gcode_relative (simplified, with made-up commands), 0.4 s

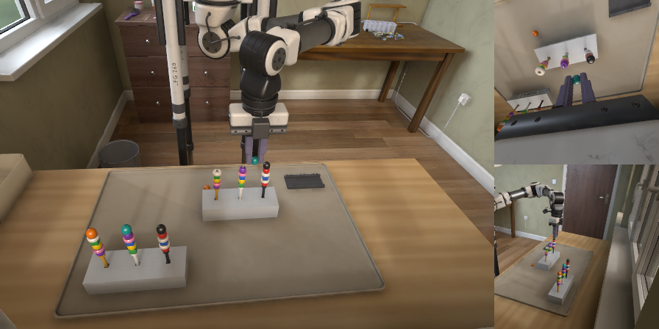R 682 60 974, 0 0 -100, 0 100 0, 15. Base. Camera 1180 -34 1366, -76 12 -63, 11 99 5

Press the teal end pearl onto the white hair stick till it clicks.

G91 G1 X-14.6 Y-19.3 Z6.4 A0.0 B0.0 C0.0 S0.2
